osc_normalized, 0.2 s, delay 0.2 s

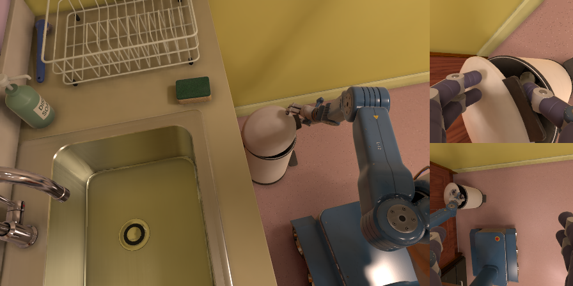R 517 -398 1106, 26 25 -93, -2 -96 -27, 126, tips 0 -75 146, 12 74 147, -12 74 147. L 668 156 452, 56 30 -77, -52 -60 -61, 46, tips 0 33 145, 12 -31 146, -12 -31 146. Camera 15 573 1641, 46 -4 -89, -22 -97 -7

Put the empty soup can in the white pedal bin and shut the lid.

[0.000, 0.000, 0.000, 0.000, 0.000, 0.000, -1.00, 0.000, 0.000, 0.000, 0.000, 0.000, 0.000, 0.000, 0.000, 0.000, -0.004, -0.035, -0.103, 0.083, -0.037, -0.076, 0.28, 0.000, 0.000, 0.000, 0.000, 0.000, 0.000, 0.000, 0.000, 0.000]
